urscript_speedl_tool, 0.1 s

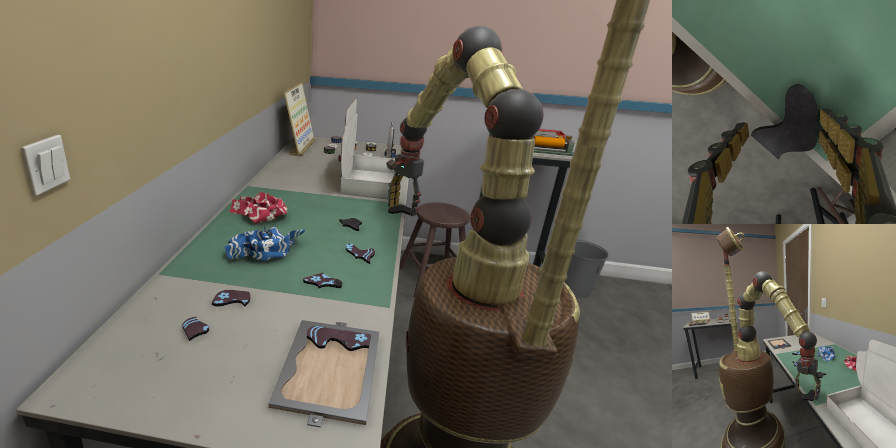R 268 631 1483, 0 100 0, -61 0 79, 85. Base. Camera 653, 2 43 90, 100 -5 0

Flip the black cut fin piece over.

speedl(in_tool([0.000, 0.000, 0.000, 0.00, 0.00, 0.00]), a=5)
rq_move(79)
set_base([0.000, 0.000, 0.00])
